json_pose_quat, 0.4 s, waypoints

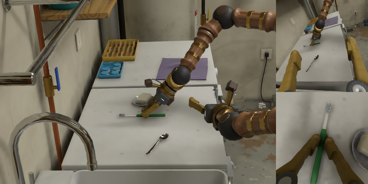R 633 -228 18, 67 0 -74, 0 -100 0, 11. L 406 128 239, 19 -97 -17, -98 -17 -10, 100. Camera 498 1319 849, 9 -90 -43, -100 -8 -6
{"right": {"position": [0.633, -0.228, 0.018], "rotation": [0.002, -0.933, 0.001, -0.361], "gripper": 0.011}, "left": {"position": [0.406, 0.128, 0.239], "rotation": [0.385, 0.565, -0.515, 0.517], "gripper": 0.100}}

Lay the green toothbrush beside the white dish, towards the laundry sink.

{"right": {"position": [0.633, -0.229, 0.018], "rotation": [-0.001, -0.934, 0.001, -0.358], "gripper": 0.031}, "left": {"position": [0.407, 0.127, 0.239], "rotation": [0.384, 0.566, -0.515, 0.517]}}
